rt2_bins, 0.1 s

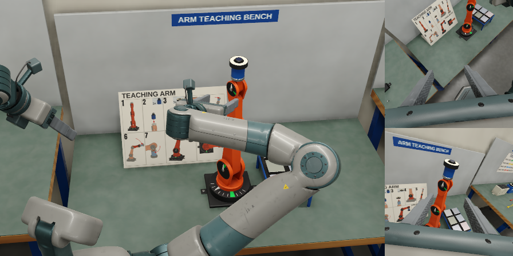R 475 -497 1233, 68 -64 -36, -64 -75 14, 77. L 380 -38 1308, 37 -40 -84, -73 -69 0, 76. Base. Camera -640 -82 2114, 74 -22 -64, -28 -96 1

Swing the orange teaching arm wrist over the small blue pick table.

0 140 122 125 121 120 118 102 128 128 128 128 128 128 103 128 128 128
